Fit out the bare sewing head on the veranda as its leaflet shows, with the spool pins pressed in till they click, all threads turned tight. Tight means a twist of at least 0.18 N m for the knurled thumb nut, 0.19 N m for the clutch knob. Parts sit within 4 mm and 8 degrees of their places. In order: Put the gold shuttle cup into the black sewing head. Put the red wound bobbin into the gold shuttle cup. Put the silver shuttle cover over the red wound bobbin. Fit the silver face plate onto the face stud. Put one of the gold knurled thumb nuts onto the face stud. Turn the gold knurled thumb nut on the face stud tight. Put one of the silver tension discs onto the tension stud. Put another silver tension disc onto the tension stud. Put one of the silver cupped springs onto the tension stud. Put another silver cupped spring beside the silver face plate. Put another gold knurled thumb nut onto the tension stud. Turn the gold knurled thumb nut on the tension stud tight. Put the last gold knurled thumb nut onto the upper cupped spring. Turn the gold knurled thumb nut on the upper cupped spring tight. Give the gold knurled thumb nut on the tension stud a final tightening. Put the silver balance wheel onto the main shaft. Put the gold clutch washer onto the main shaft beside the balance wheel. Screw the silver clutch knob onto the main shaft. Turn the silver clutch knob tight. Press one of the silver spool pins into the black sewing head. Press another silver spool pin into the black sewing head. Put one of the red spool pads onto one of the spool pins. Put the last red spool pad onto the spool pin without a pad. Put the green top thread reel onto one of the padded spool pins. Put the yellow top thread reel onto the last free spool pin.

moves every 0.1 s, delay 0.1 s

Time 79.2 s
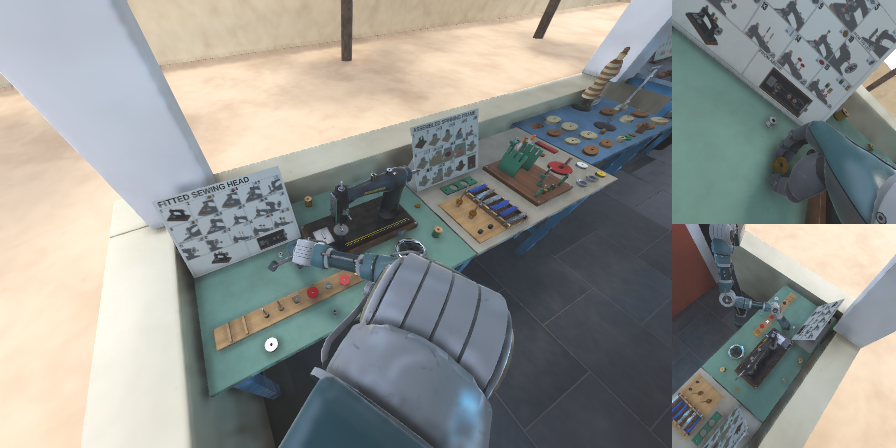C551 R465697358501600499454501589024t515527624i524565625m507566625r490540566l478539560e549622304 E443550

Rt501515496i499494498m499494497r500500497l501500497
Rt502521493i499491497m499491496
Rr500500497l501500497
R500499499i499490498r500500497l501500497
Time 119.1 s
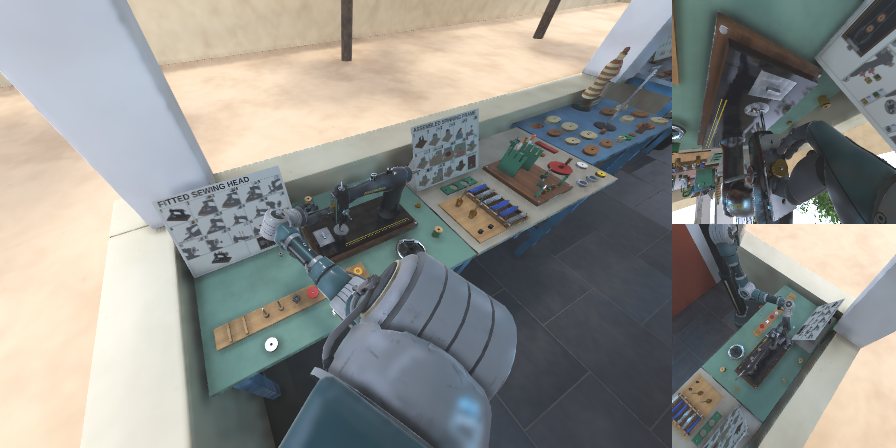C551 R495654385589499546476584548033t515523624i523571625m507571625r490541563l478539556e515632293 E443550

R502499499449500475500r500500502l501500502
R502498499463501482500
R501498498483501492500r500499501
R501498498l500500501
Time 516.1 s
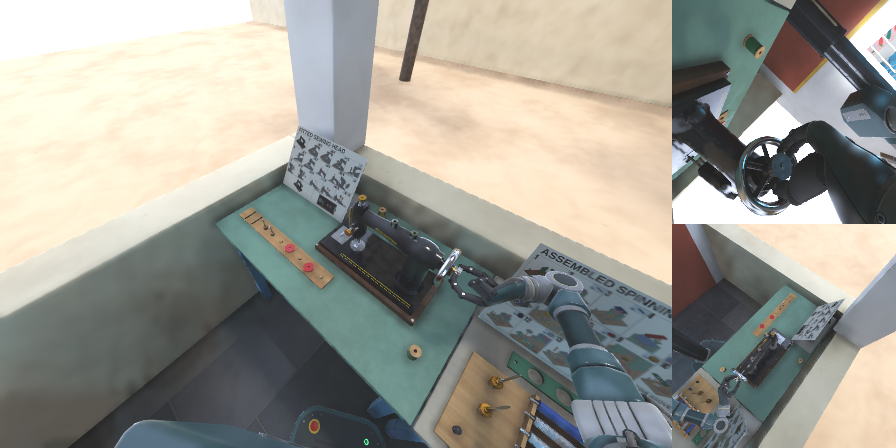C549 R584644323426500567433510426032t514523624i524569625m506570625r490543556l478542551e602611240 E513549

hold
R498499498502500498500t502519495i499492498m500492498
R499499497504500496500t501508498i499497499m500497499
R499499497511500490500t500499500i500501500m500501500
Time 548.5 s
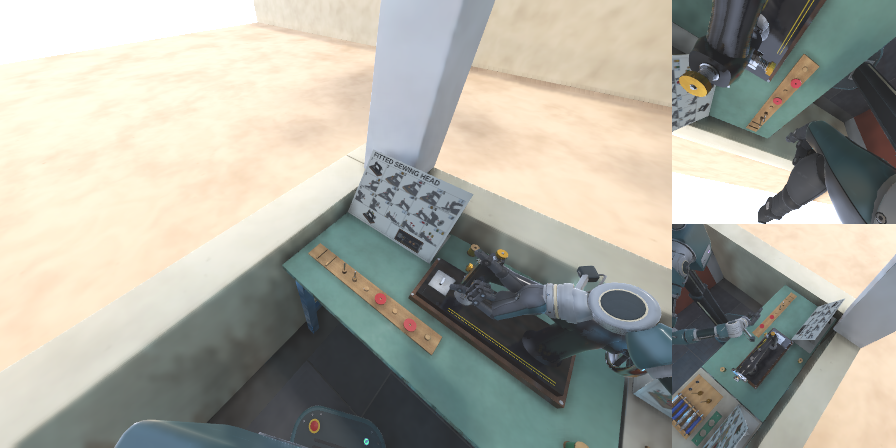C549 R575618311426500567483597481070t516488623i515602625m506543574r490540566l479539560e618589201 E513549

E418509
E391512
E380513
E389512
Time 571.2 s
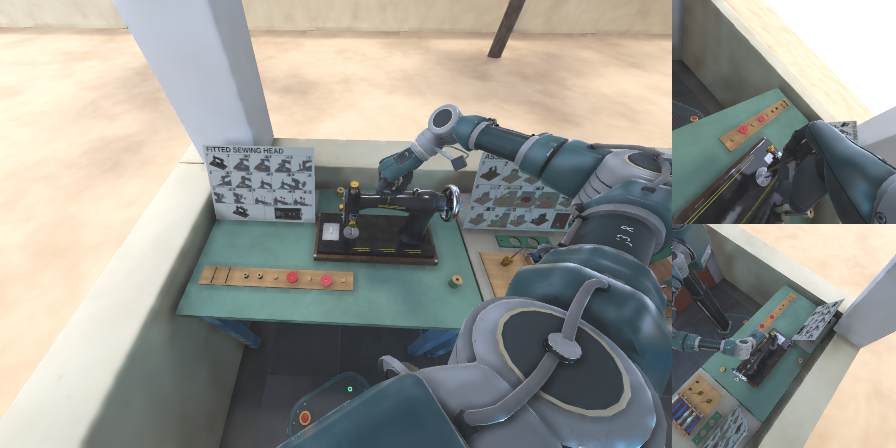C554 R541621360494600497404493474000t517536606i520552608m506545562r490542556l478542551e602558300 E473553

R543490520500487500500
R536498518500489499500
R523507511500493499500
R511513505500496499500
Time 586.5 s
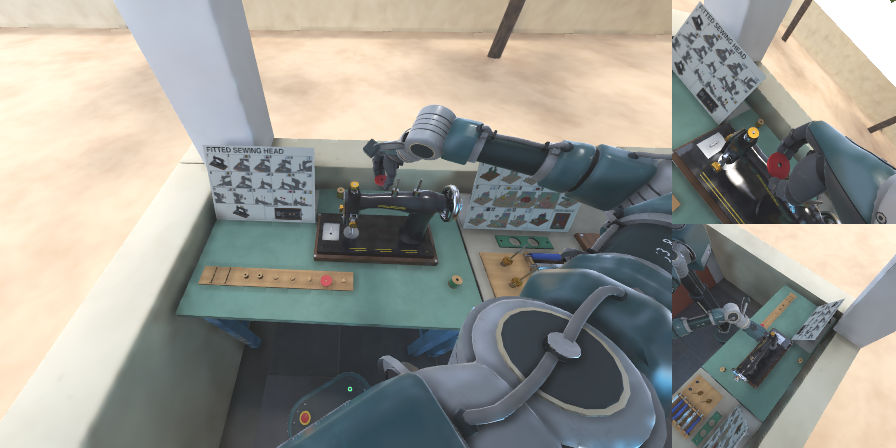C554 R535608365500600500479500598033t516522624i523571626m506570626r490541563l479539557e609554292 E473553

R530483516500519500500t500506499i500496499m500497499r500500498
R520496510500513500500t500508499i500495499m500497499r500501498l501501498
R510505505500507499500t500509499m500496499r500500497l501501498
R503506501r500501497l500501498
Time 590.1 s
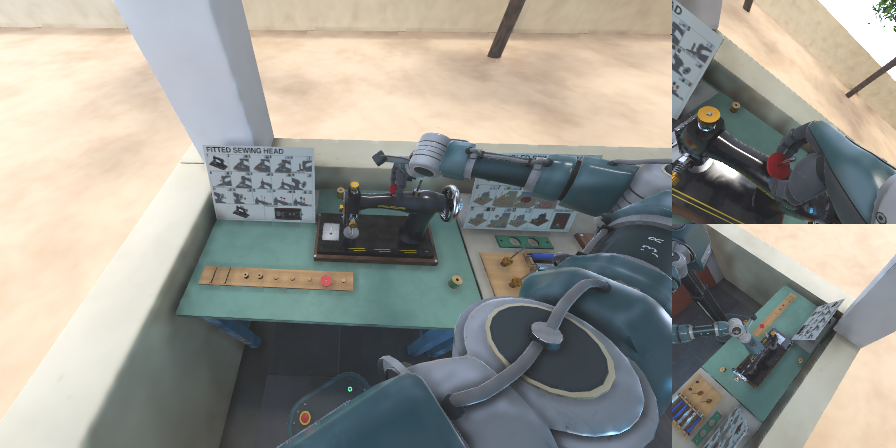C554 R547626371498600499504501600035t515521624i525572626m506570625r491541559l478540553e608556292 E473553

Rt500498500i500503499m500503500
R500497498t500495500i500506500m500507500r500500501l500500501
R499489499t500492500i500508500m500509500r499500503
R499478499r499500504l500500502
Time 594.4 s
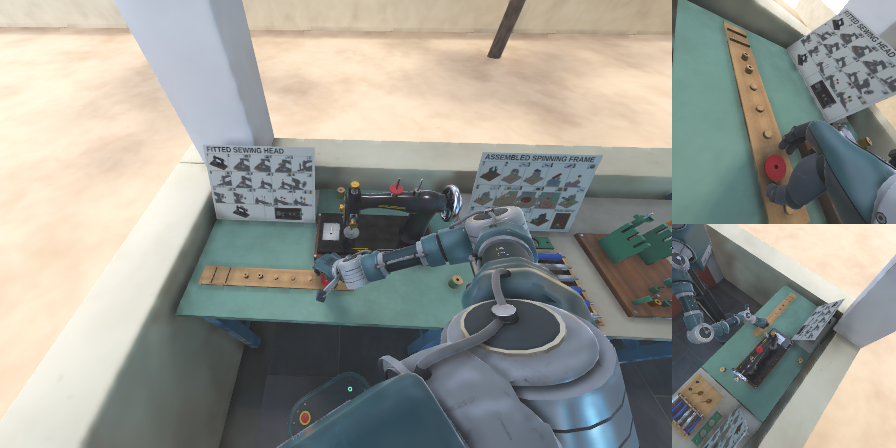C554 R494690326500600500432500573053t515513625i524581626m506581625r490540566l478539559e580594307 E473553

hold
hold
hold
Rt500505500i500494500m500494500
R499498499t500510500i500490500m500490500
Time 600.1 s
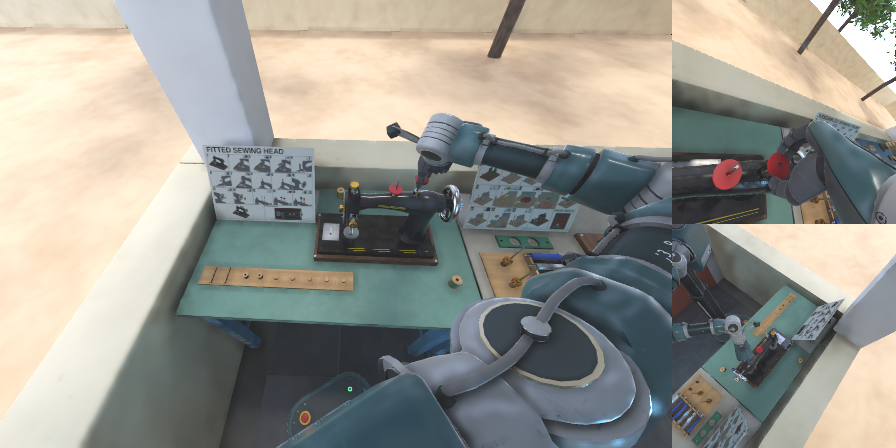C554 R563616371501600501553498585033t515522624i524570625m506570625r490542559l478540553e610555290 E473553

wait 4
R499499498
hold
hold
hold
R500506498
R500512498
R499516498
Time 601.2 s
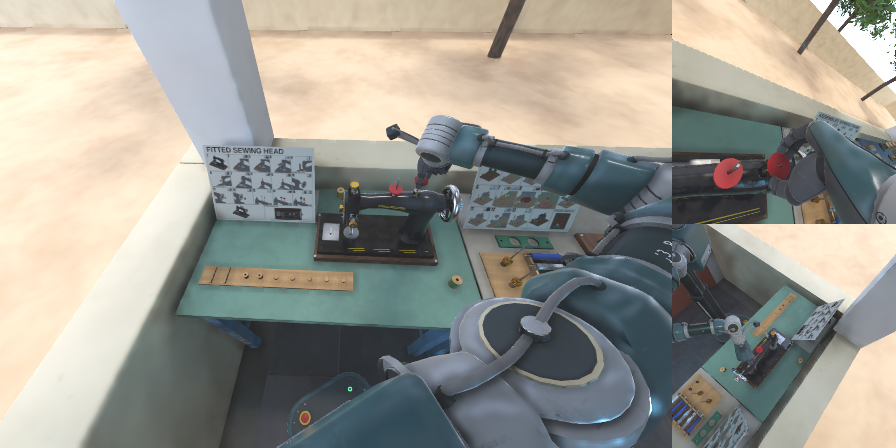C554 R563617370501600501553498585033t515522624i524571625m506570625r490542559l478540553e610555290 E473553

R499517499
R499516499
R499513498
R500508498
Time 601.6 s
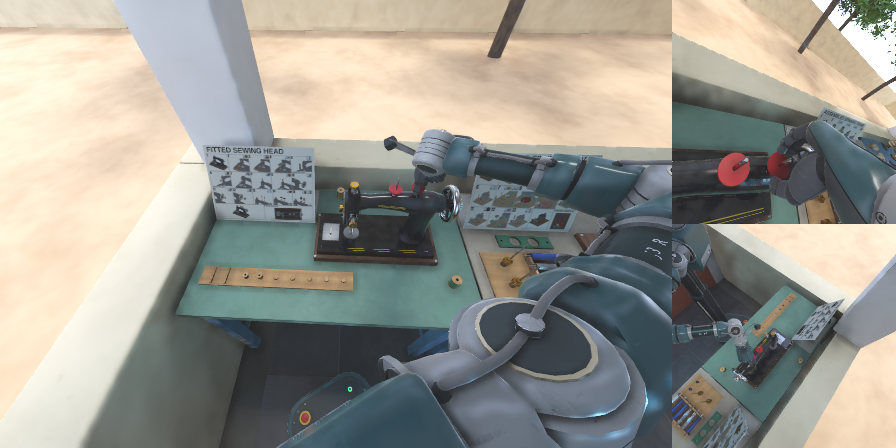C554 R563624370501600501553498585033t515522624i524571625m506570625r490542559l478540553e609556291 E473553

R500503498
hold
hold
R499498499t500503500i500498500m500499500
R499497499t499500500i500499500m500499500
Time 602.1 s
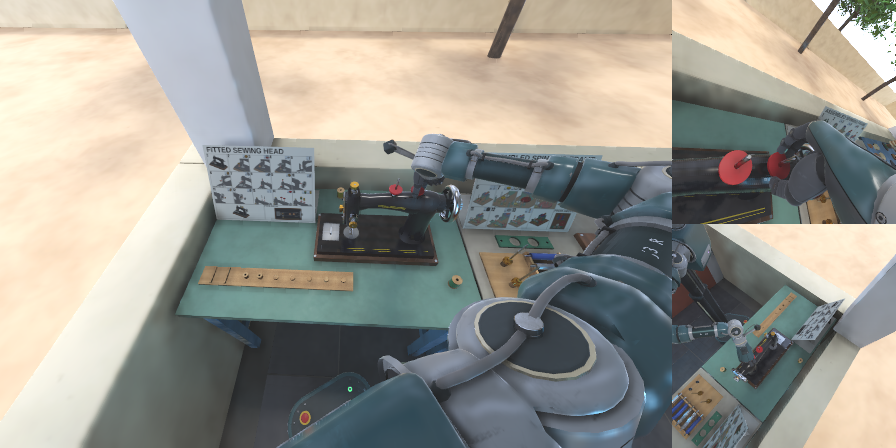C554 R563626370501600501553498585033t515522624i524571625m506570625r490542559l478540553e609557292 E473553

Rt500499500i500501500m500501500
Rt500499500i500502500m500502500
Rt500498500i500503500m500503500
R500497498t500497500i500503500m500503500
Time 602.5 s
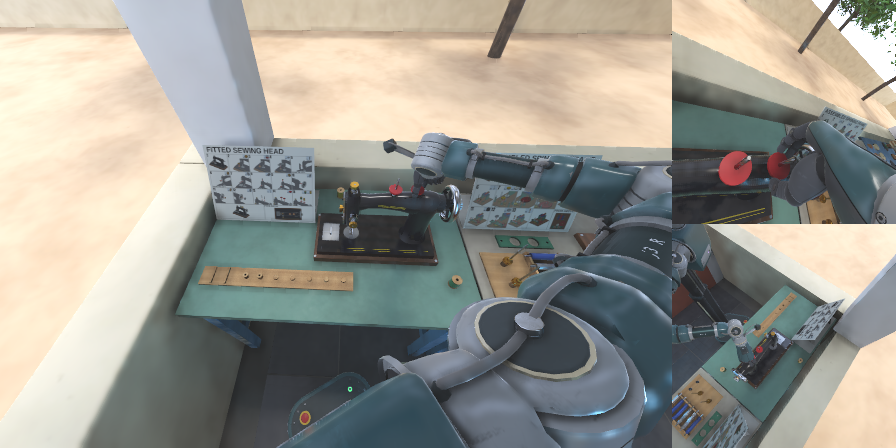C554 R563625370501600501553498585037t515521624i524573625m506572625r490542559l478540553e609557292 E473553

R500488498t500492500i500507500m500508500r500500502l500500502
R500477498i500507500l500500503
R499468498m500506500l500500503
R500465497r500500502
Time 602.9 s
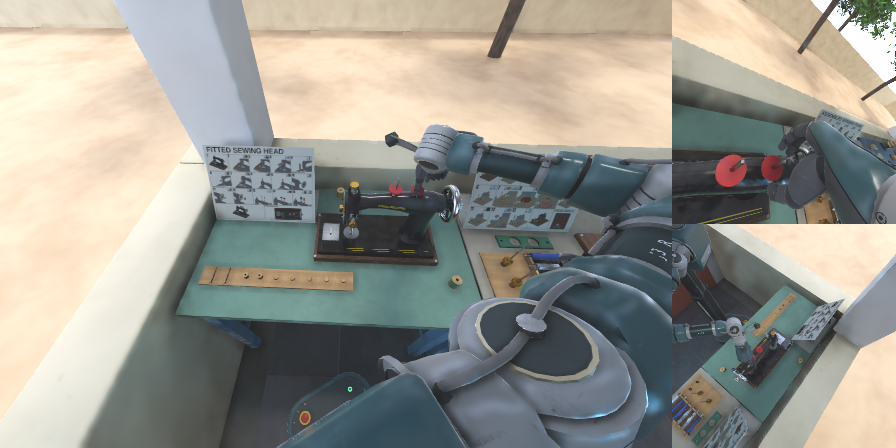C554 R563619370501600501553498585050t515514624i524579625m506579625r490542561l478540556e609556291 E473553

R502473493500501500500l500500502
R505486487500502500500r500500502
R510503477500503500500r500500502
R514516467500504500500r500500502l501500501e513490477
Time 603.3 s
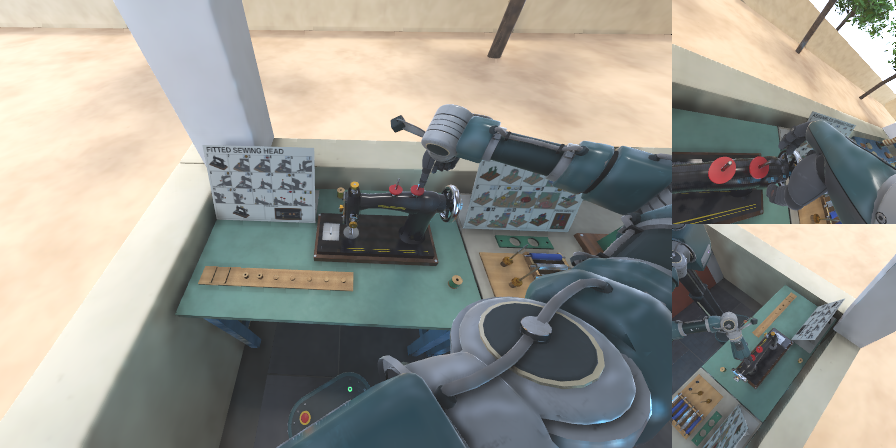C554 R565610367501600502555498584053t515513624i524581625m506581625r490542563l478540558e611553288 E473553

R517526461500504500500e513490474
R518531460499504500500r500499501
R519535461499505501500r500499501l500499501
R520538463499505501500
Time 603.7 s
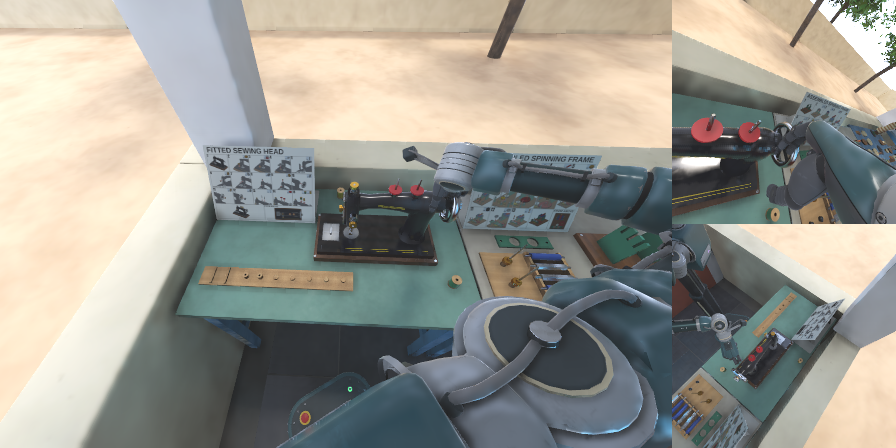C554 R573624350501600501560499580053t515512624i524581625m506581625r490541565l479540559e617547276 E473553

R523538466500505500500r500499501
R525538469500505500500
R526539472499505500500
R528540475499505500500
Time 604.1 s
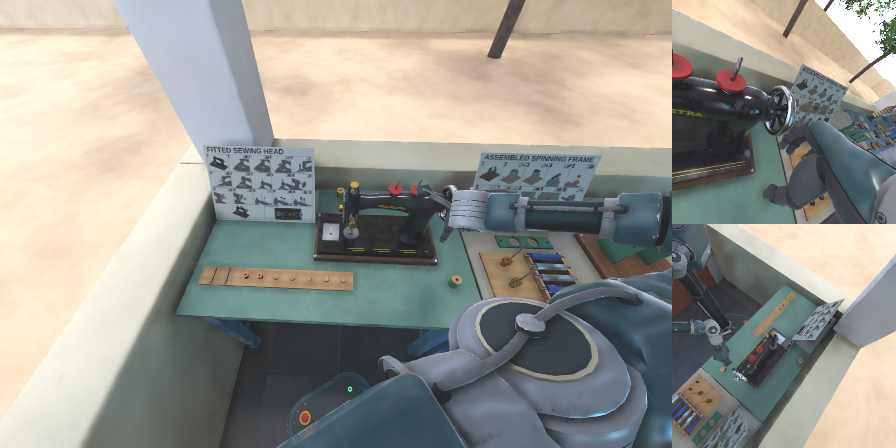C554 R582638338500600501565499576053t515512624i524581625m506581625r490540566l478539559e618544272 E473553

R530541479500504500500
R531542481500504500500
R529544484499504500500
R526546486499504500500
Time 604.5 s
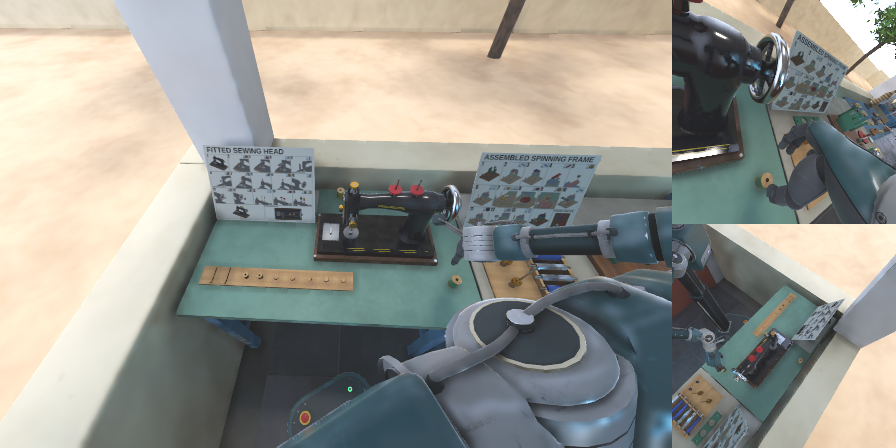C554 R595656330500600500570500572053t515512624i524581625m506581625r490540566l478539559e617544273 E473553

R521547489500504500500
R516547491
R509539494
R504528496
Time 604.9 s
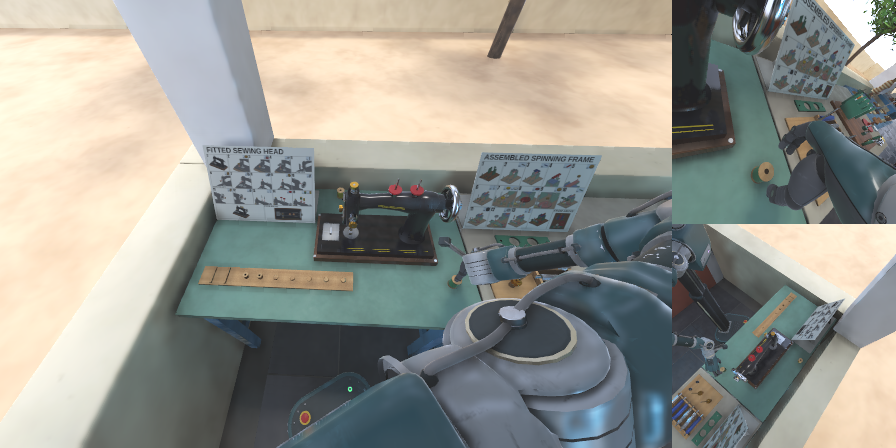C554 R604676326500600499573501569053t515512624i524581625m506581625r490540566l478539559e614552282 E473553

R501514498
R499504499
R499499499500501500500
R499499499
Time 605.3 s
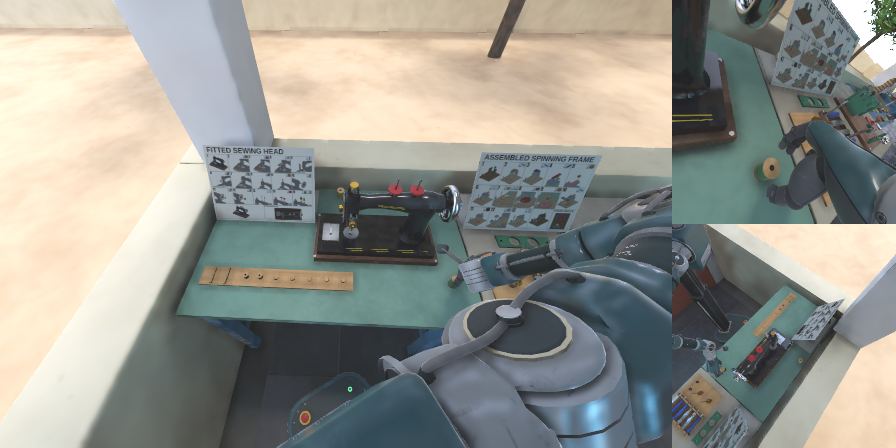C554 R604681325500600499573501568053t515512624i524581625m506581625r490540566l478539559e612557286 E473553

hold
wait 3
R500500500
hold
hold
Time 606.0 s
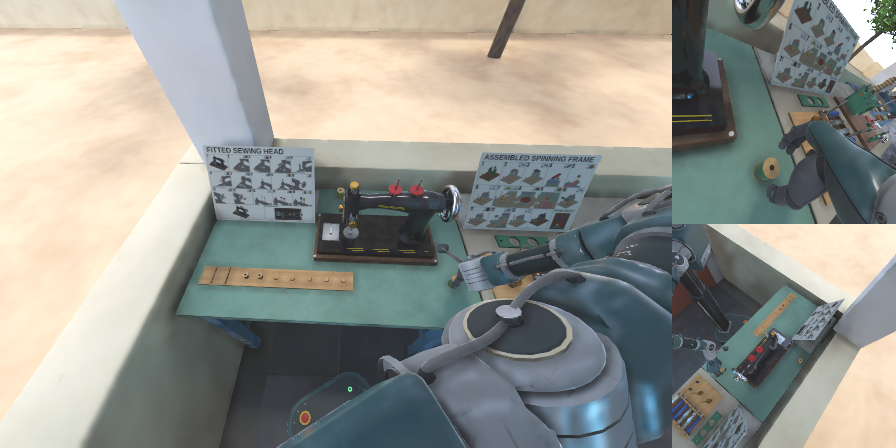C554 R604681325500600499573501568053t515512624i524581625m506581625r490540566l478539559e612557286 E473553

hold
R499508499t500501500i500499500
R498517499t501510499i499495500m500496500r500500499l501500499
R498521500t500502500i500498500m500498500r500501500l501500500
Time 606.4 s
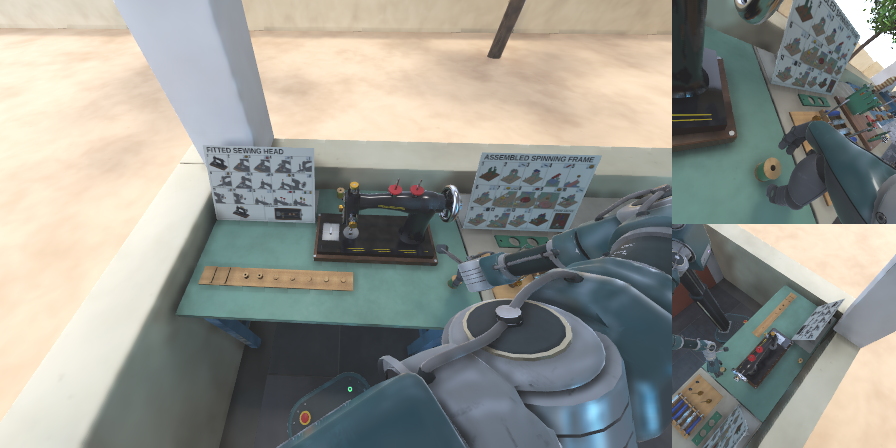C554 R604684325500600499573501568052t515513624i524580625m506581625r490540566l478539559e612558287 E473553

R499518500t500507500i500496500m500497500
R500511499t500498500i500499500r500500501
Rt500499500
Ri500501500
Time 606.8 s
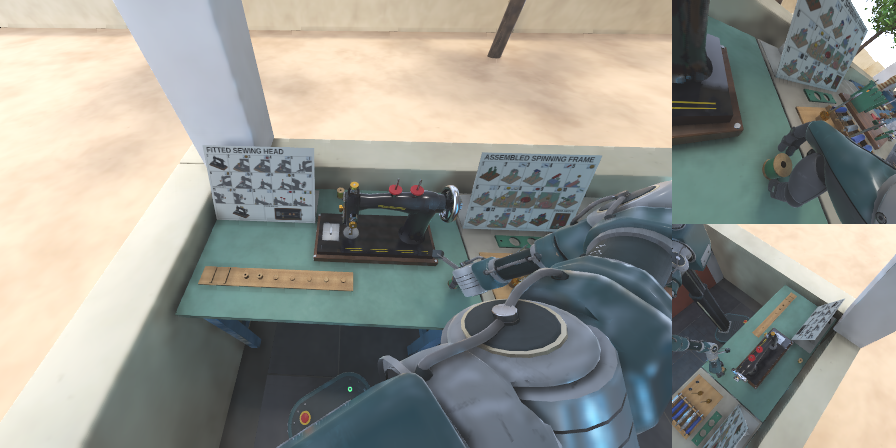C554 R604690325500600499573501568043t515518624i524576625m506577625r490540566l479539559e609564290 E473553

hold
Rt500502500i500497500m500498500
Rt500505500i500495500m500493500
Ri500495500m500491500
Rt500504500i500495500m500496500
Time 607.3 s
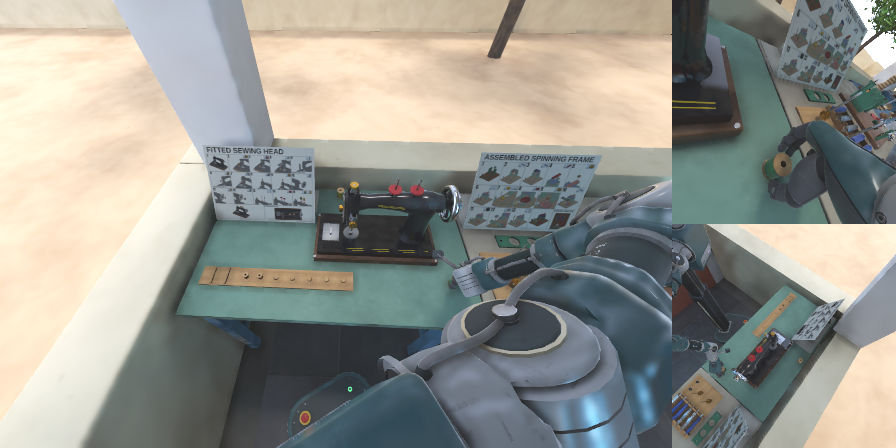C554 R604690325500600499573501568041t515519624i524574625m506575625r490540566l479539559e609564291 E473553

Rt500504500i500495500m500496500
Ri500496500
Rt500504500
Ri500498500r500500499
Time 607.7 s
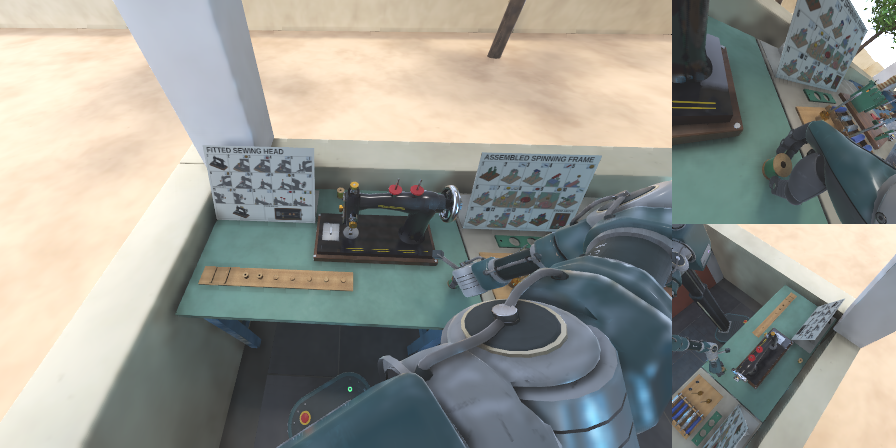C554 R604690325500600499573501568029t515523624i524568625m506568625r490540566l479539559e609564291 E473553

Rt500508498i500496499m500497499r500500498l500500498
Rt501513497i499493498m500494498r500500497
Rr500500497l500500497
Ri499493498m500494498r500500497
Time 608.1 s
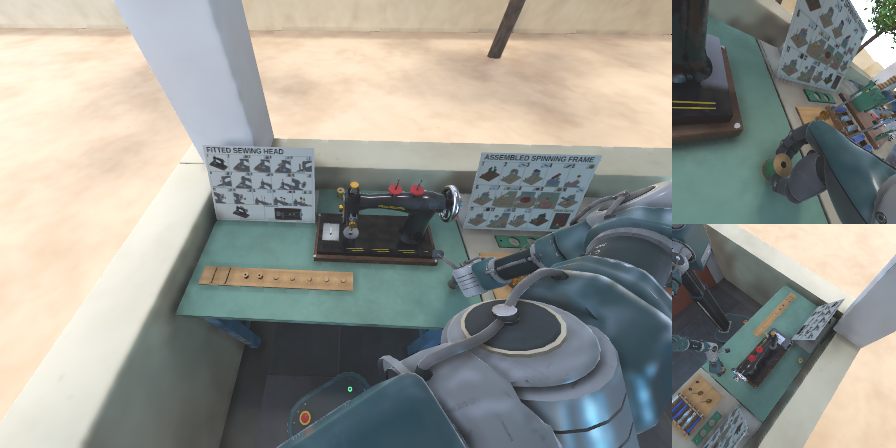C554 R604690325500600499573501568025t515526624i524567625m506567625r490540564l479539558e609564291 E473553

R499497499t501511498r500500497l501501497
R498488500t501510498i500494499m500495499r500500497
R497476501500498500500t501509498i499495499m500496499r500500497l500501498
R492463503500495499500t501508498i499496499m500497499r500500497l500500498
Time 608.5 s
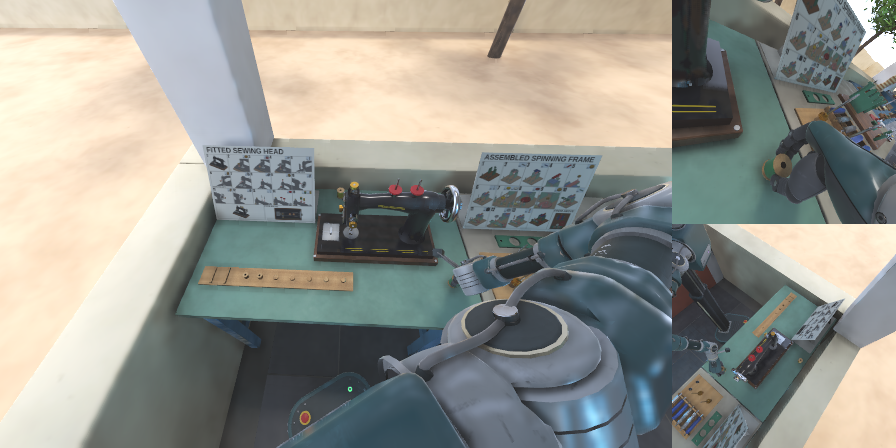C554 R604685326500600499573501569025t515526624i524566625m507566625r491540560l479540554e610561288 E473553

R484454505500491500500t501506498i499497499l500500498
R476451509501487500500t501504499m500498499r499501499l500501498
R472453511501484500500i500498500r499502500l500501500e511476475
R467456514500482500500t501507499i500496500m500497500e509481477
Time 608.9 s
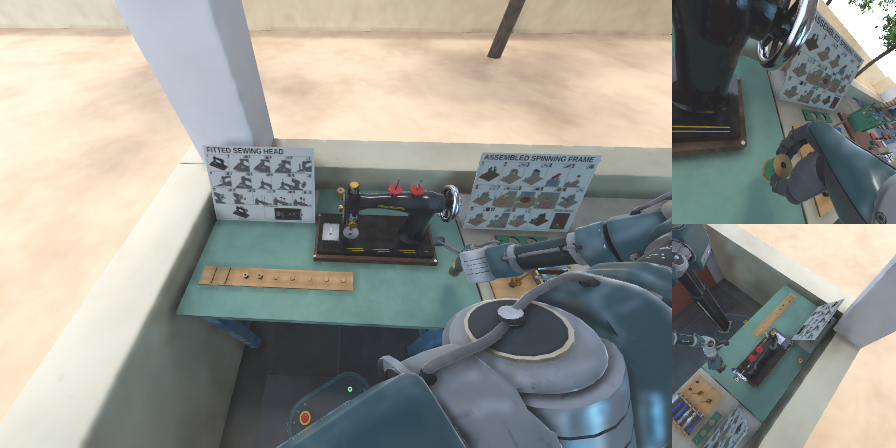C554 R597669329500600500562500578026t515525624i523566625m507566625r490540558l479541552e614551282 E473553

R465458515500480500500t501511498i500495499m499496499r500502499e506485481
R464460516500479500500t500510498l500500499e505487484
R465461517500479500500t500508499r500501498e503489488
R466460519500480501500t500506499i499496499m500497499r500500499
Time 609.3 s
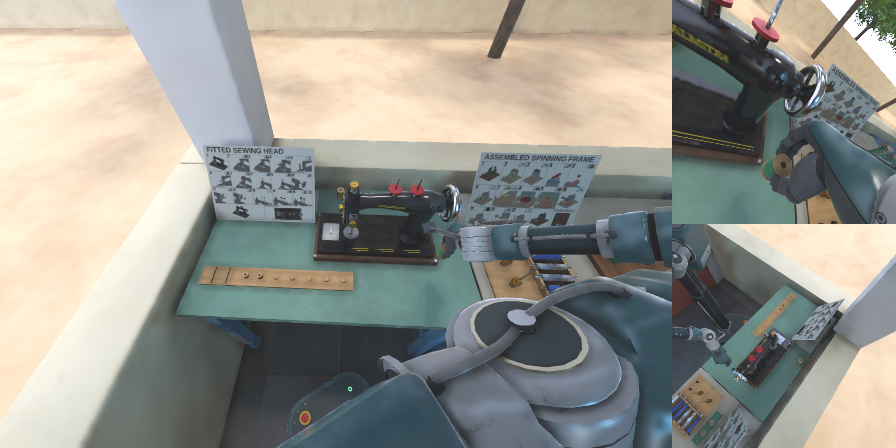C554 R583651335501600499538500593025t515526624i524566625m506566625r490543557l478541552e617544273 E473553

R467460520500480501500t501504499i499497499r500500501l500500501
R468459523500480500500i500498500m500498500r500499502
R469458524500480500500t501503500m500499500r500499503l501499503
R472458525500480501500t500503500r500499503l501499503
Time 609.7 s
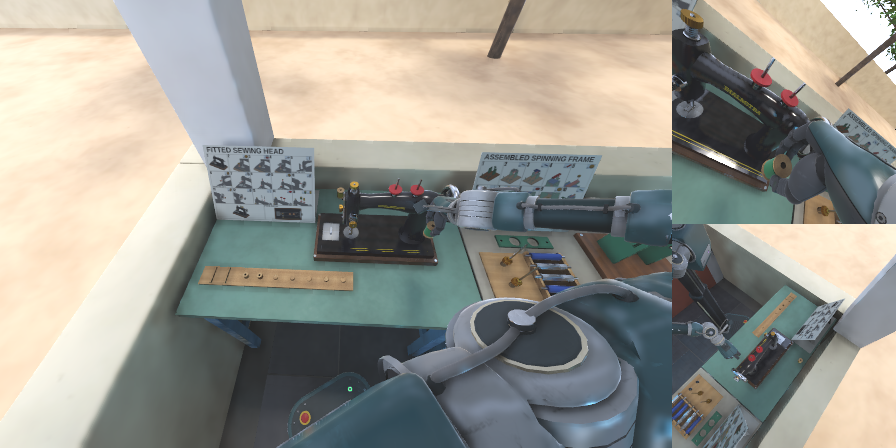C554 R569634345500600499510501599026t516525624i524567626m506566625r490542558l478541553e618541271 E473553

R474458526500481501500r500499503
R475459528500481500500t500503499l500499502
R476459529500482500500t500502499i499499499r500500502
R476460530500482500500r500500502l500500502
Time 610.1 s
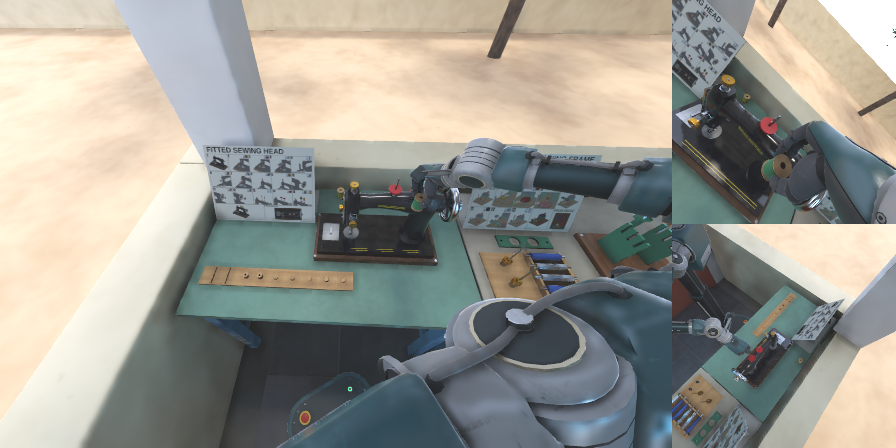C554 R559617357500600499483501598027t515524625i524566626m506566625r490541562l479540556e617541273 E473553

R476463530500482501500t500502500i500499500
R479473526500483501500t500505499i500498500
R483484521500486500500t501509499i500496500m500497499r500500499l501500499
R489498513500491500500t501508499r500500497l500500498
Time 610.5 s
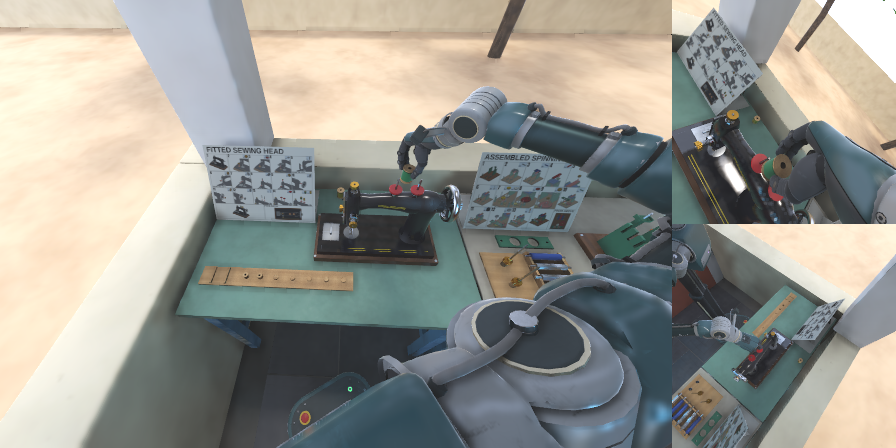C554 R550604368499600498459501591027t515525624i524566626m506566625r490541563l478540558e614547282 E473553

R494507506500495500500t501505499i500497499
R498507501t500503499m500498499l500500498
Ri499498499l501500499
Rt500503500m500499500r500500501l501500501
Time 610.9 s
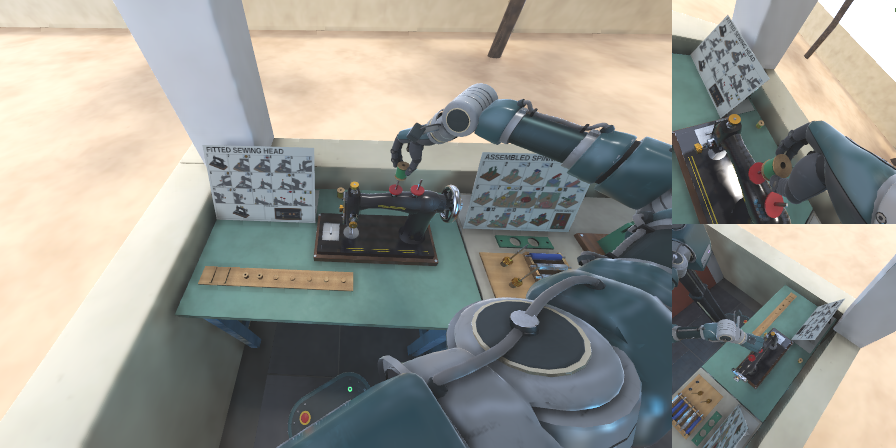C554 R547606371499600498453502588026t515524624i524566625m506566625r490541561l479540555e612551287 E473553

Rt500503500r500500502
R499500499
Ri500499500l500500501
R498501499501500499500t500502499r500500501
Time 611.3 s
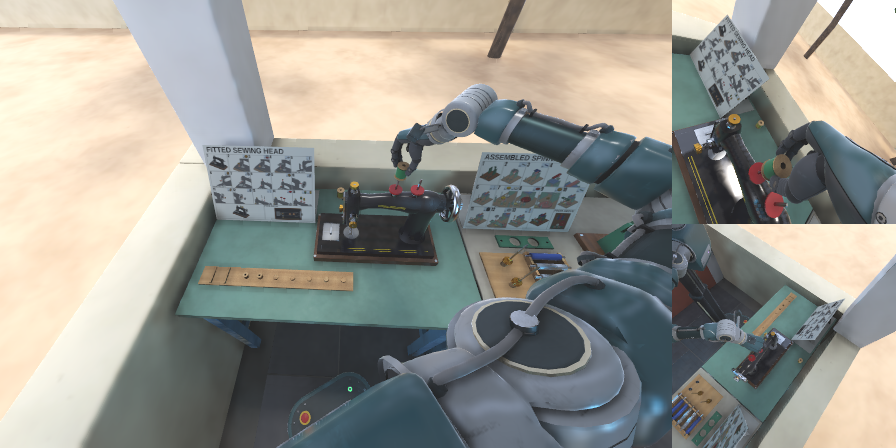C554 R547606372499600498453502588027t515524625i523566625m506566626r490541562l479540556e612551287 E473553

R497503500502500497500l500500501
R497505500502500496500r500500501
R497506499t500502500m500499500r500500501l500500501
R499508498t500504500
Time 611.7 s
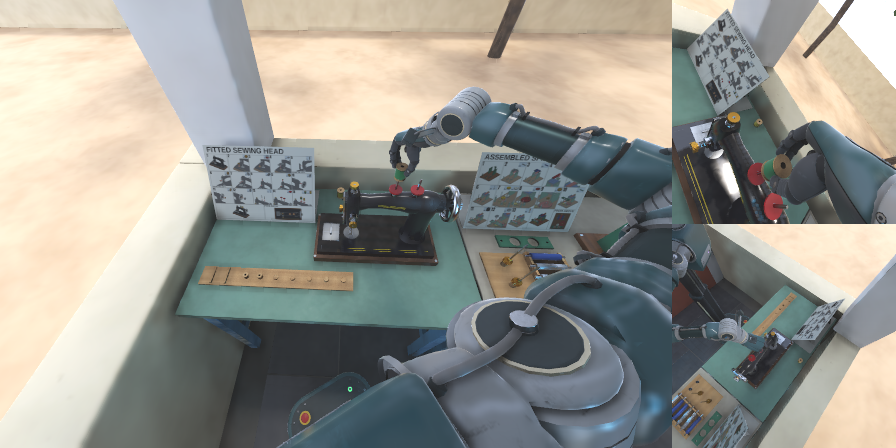C554 R547608372503600500453502589027t515524624i523566626m506566626r490541563l479540557e611552288 E473553

R499510498t501505499i500498499m500498499l500500499
R500513498r500500499
R499515498t500503500i500498500
R499516498t500503500m500499499
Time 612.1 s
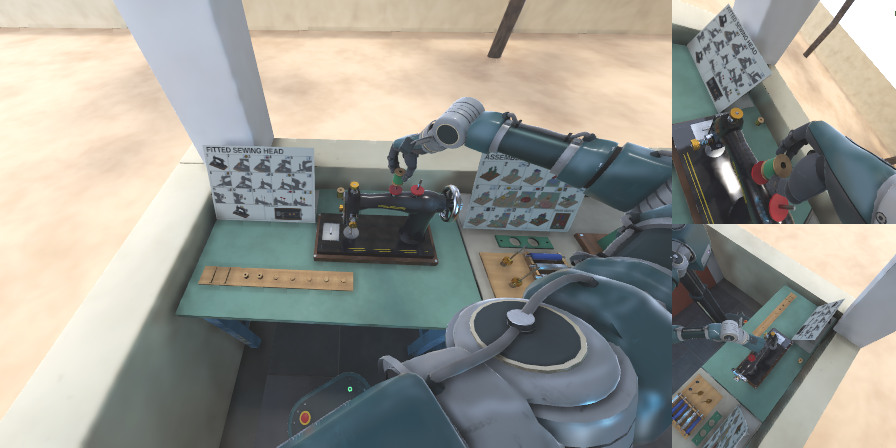C554 R547613372503600500453502588026t516525624i524566625m506566625r490541563l478540557e611553288 E473553

R499515498t500506499i500497500m500498499
R499511498t500505499r500500499l501500499
Rt500504499i500498499
Rt500503500m500499500
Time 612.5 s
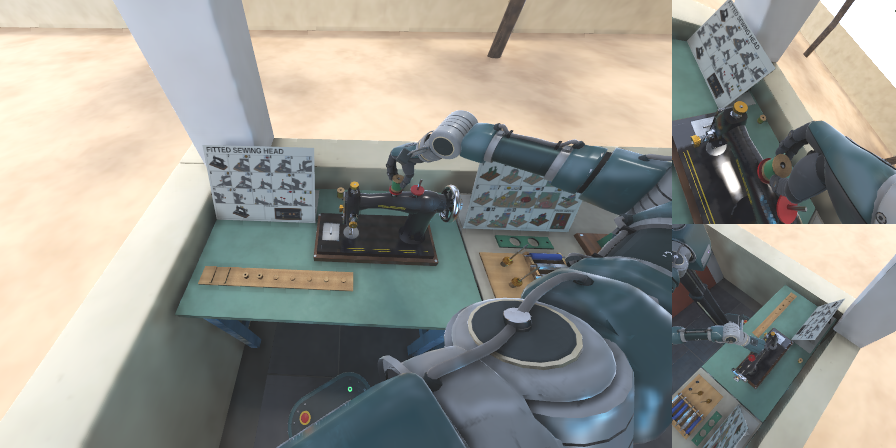C554 R547618372503600500453501588026t515525625i524566626m506566625r490541562l479540556e611554289 E473553

Rt501502500l500500501
Ri500499500r500500501
hold
Rt500502499r500500502l500500501
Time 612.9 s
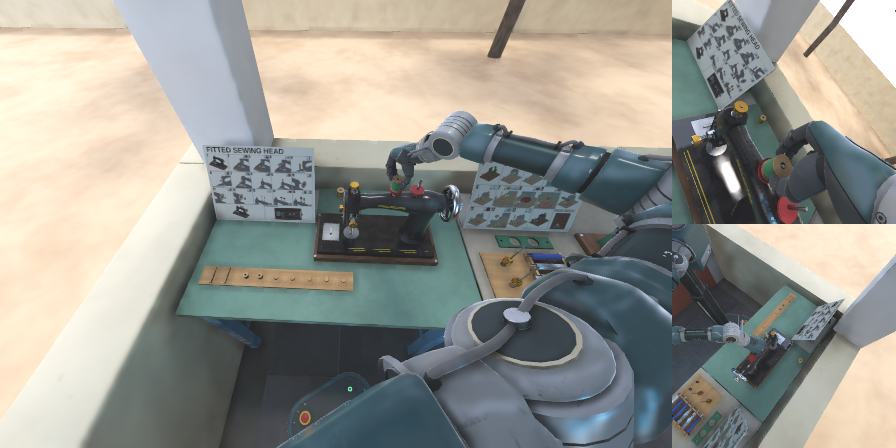C554 R547618372503600500453501588027t516524625i524566626m506566625r491541563l479540557e611554289 E473553

Rl500500501
hold
Rl500500501
Rt500504500
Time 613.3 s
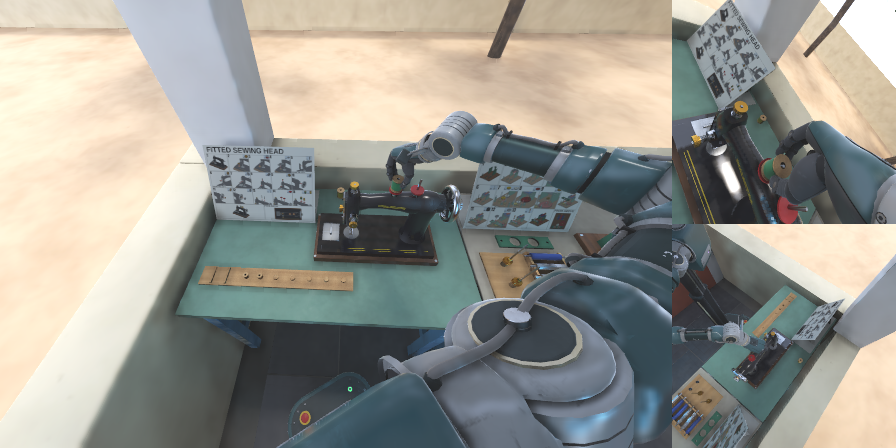C554 R547618372503600500453501588027t515524624i524566626m506566625r491541564l478540558e611554289 E473553

Rt500505499i499498499r499500499l500500499
Rt500504500i499498500r500500499
R499499498t500501500i500499500m500499500l500500499
R499498498t500499500i501500500m500501500r500500501l500500501
Rt500498500i501502500r500500501
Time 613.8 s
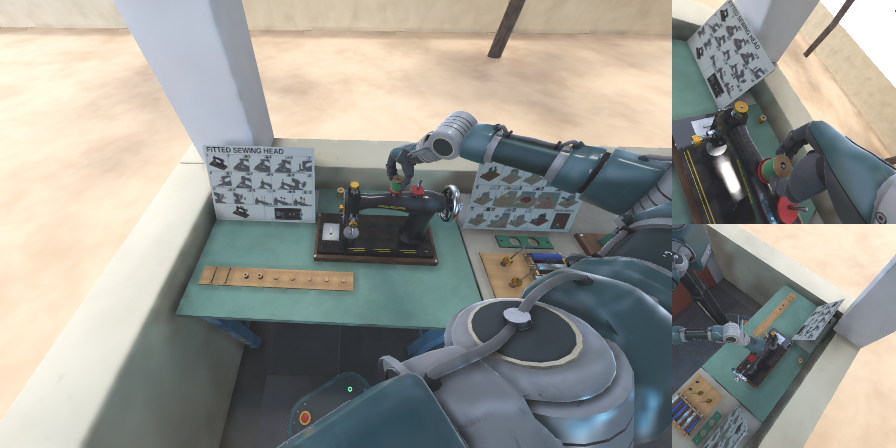C554 R547618372503600500453502588027t515524625i524566626m506567625r490540563l478540557e611554289 E473553

Rt500497500i500503500m500502500
Rt500497500i500503500m500503500
R499497498t500494500i500507500m500507500
R500488498t500493500i500509500m500509500r500500501l501500501
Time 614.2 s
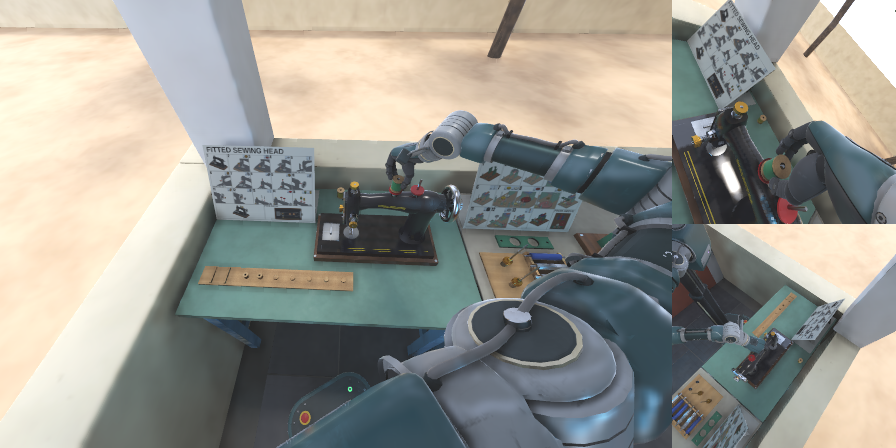C554 R547618372503600500453502588033t515521625i524570626m506569625r490540564l478540558e611554289 E473553

R501477498t500496500i499507500
R505472497500503500500r500500501
R511474495500507500500r500500501
R524484492500514500500
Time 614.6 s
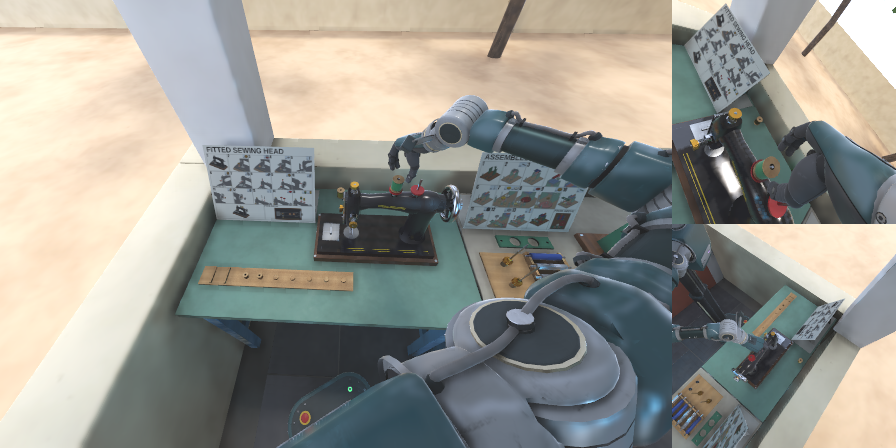C554 R548609371503600500456501590046t515516625i524578626m506577625r490540565l479540559e612552287 E473553

R535494490500520501500e510483478
R543503487500526501500e510483475
R545506486501529501500e508483476
R542505486501530500500e506487480
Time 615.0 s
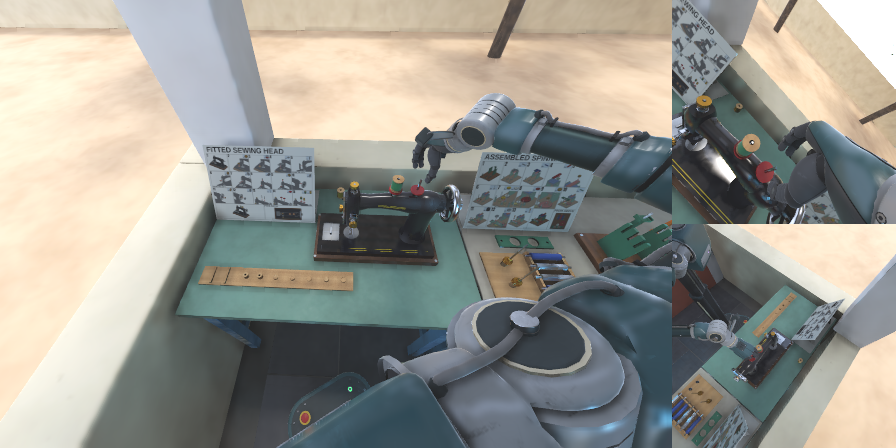C554 R566608367502600499491501600046t515516625i523578626m506578625r490540566l479540559e616543276 E473553

R537502486500530500500
R533498487500530501500
R531496487500530501500
R534493486500528500500
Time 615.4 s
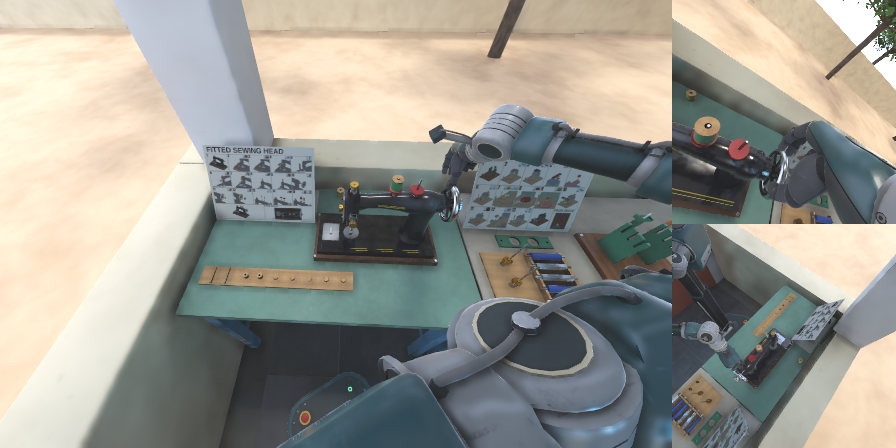C554 R581608362500600499534501594046t515516625i523578626m506578625r490540566l479540559e618539270 E473553

R537492485500524500500
R534492486500516500500
R527494489500508500500
R515496493
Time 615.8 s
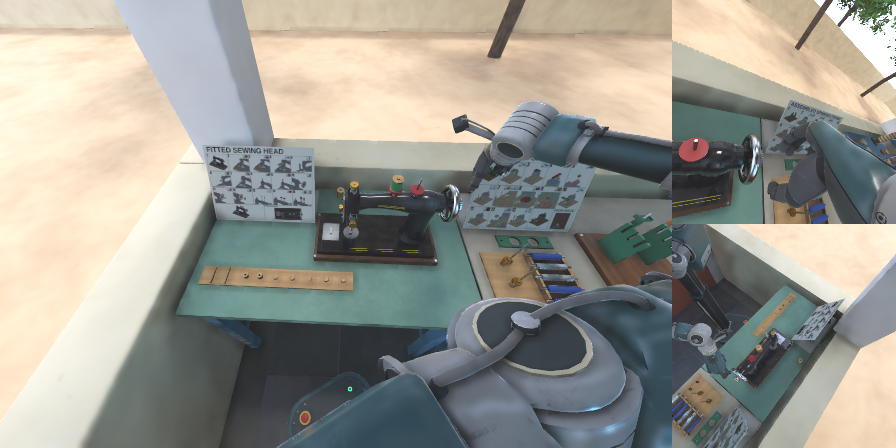C554 R593605358500600500555501583046t515516625i523578626m506578625r490540566l479540559e618536265 E473553

hold
hold
hold
hold
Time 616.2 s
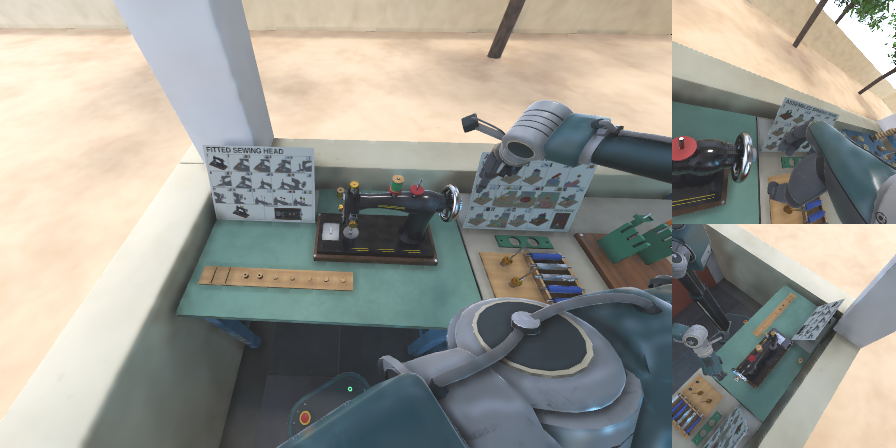C554 R596605357500600499556501583046t515516625i523578626m506578625r490540566l479540559e618534263 E473553

B501500501
B505501507
B514502518
B525505533
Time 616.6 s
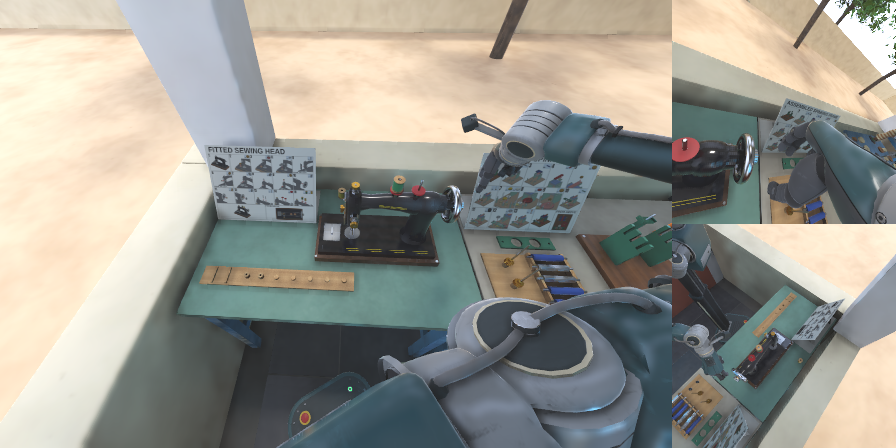C554 R596605357499600500556500583046t515516625i523578626m506578625r490540566l479540559e617534264 E473553

B536507546
B544510558
B550511566
B554513571
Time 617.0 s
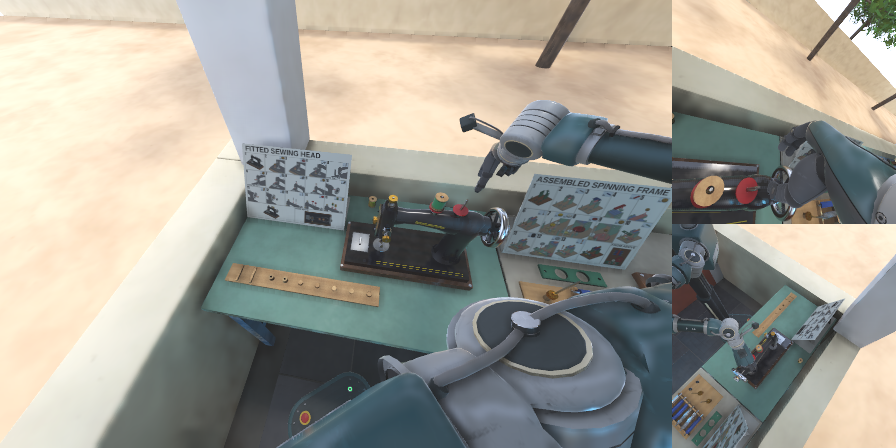C554 R595605357500600499556501583046t515516625i523578626m506578625r490540566l479540559e620535259 E473553

B556513574
B557514574
B555513573
B551512567
